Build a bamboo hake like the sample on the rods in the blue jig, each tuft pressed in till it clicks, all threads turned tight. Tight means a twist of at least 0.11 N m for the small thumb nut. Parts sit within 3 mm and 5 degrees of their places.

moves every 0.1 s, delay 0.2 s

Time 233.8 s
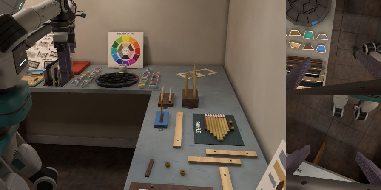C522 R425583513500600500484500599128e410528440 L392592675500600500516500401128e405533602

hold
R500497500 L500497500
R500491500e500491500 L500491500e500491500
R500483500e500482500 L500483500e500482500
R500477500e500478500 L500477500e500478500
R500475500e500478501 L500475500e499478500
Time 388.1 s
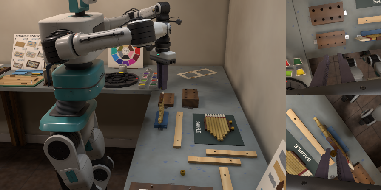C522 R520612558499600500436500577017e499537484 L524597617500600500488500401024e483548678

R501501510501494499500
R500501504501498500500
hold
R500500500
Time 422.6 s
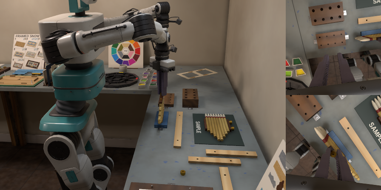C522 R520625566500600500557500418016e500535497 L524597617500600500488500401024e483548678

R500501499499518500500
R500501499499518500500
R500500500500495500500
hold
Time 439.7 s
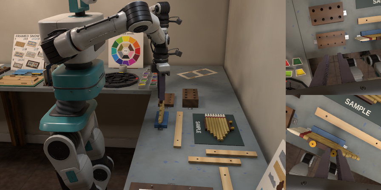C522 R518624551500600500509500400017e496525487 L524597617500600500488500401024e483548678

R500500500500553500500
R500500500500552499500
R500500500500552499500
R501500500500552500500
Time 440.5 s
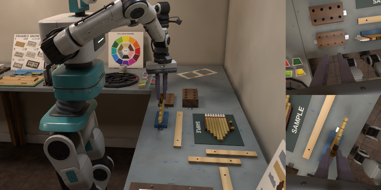C522 R518624551500600500400500495017e493515495 L524597617500600500488500401024e483548678

hold
R501500500500500500500
hold
R500500500500500500510
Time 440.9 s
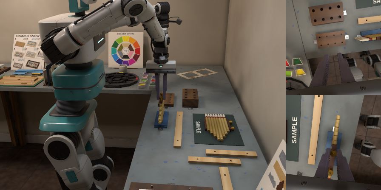C522 R518624551500600500401500512017e491513497 L524597617500600500488500401024e483548678

R500500500500499500500
R500500500500494499500
R500500500500476499500
R500500500500458500500
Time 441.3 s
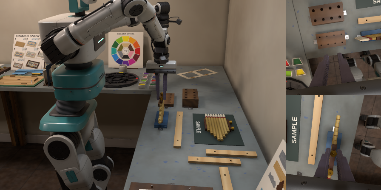C522 R519624551500600500401500511027e492513497 L524597617500600500488500401024e483548678

R500500499500451501500
R500500499500450500500
R500500500500449500500
R500500501500449500500
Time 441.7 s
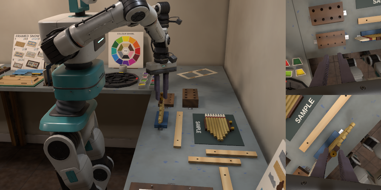C522 R519624551500600500413500451027e493517493 L524597617500600500488500401024e483548678

R500501500500450500500e503509494
R500501500500450500500
R500500500500449500500
R500500500500449500500
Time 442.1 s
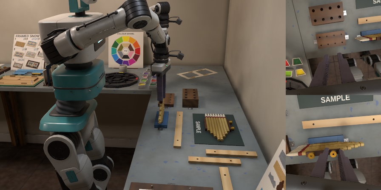C522 R519624551500600500473500404027e495522489 L524597617500600500488500401024e483548678

R500500500500450499500
R500500500500450500500
R500500500500449500500
R500500500500449500500e501506497
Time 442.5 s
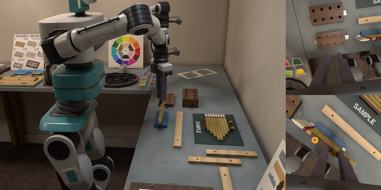C522 R519624551500600500548500412027e497527486 L524597617500600500488500401024e483548678

R500500500500449500500
R500500500500449500500
R500501500500450500500
R500500500500450500500
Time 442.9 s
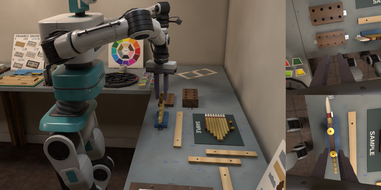C522 R519624551500600500596500472027e498530484 L524597617500600500488500401024e483548678

R500500500499449500500
R500500500499449500500e501504499
R500500500500449500500
R500500500500449500500
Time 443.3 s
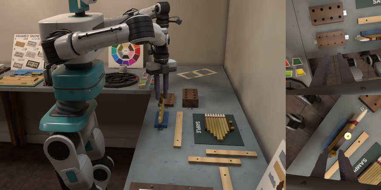C522 R518624551500600500588500548027e498535482 L524597617500600500488500401024e483548678

R499501500500450500500
R500500500500450500500
R500500500500449500500e500502499
R500500500499449500500
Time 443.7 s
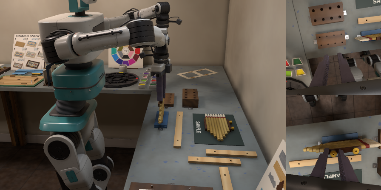C522 R518625551500600500529500596027e499537481 L524597617500600500488500401024e483548678

R500500500499449500500
R500500500500449500500
R500500500500450500500
R500500500500453500500
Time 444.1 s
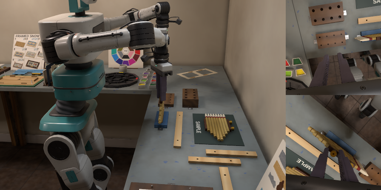C522 R518625551500600500453500588027e499539481 L524597617500600500488500401024e483548678

R500500500500471500500
R500500500500490500500
hold
hold
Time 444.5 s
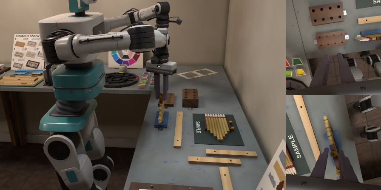C522 R518624551500600500414500551027e499541480 L524597617500600500488500401024e483548678

R500500500500502500473
R500500500500503500500
R500500500500504500500
R500500500500507500500
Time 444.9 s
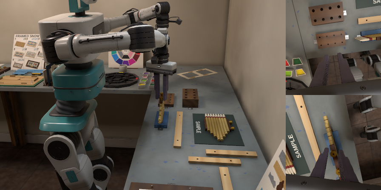C522 R518624551500600500415500552027e499541480 L524597617500600500488500401024e483548678

R500500500500525500500e500495503
R500500500500544500500
R500500500500553500500
R500500500500554500500
